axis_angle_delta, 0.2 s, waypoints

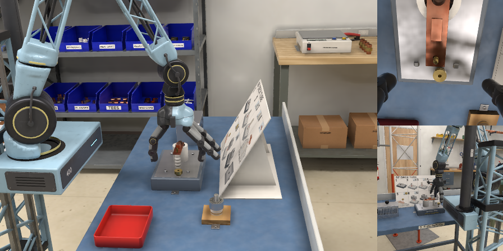R 438 180 911, 0 0 -100, 100 3 0, 127, tips 0 -77 177, 30 125 157, 0 74 178, -30 125 157. Camera 684 -1120 1520, -15 92 -36, 99 14 -4

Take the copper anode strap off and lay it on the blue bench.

position: -0.1 0.7 1.2; rotation: -0.52 -0.85 0.07 0.5; gripper: 11.2; thumb: 0.0 0.6 -0.1; index: 0.0 0.0 0.0; middle: 0.0 -1.2 0.0; ring: 0.0 0.0 0.0
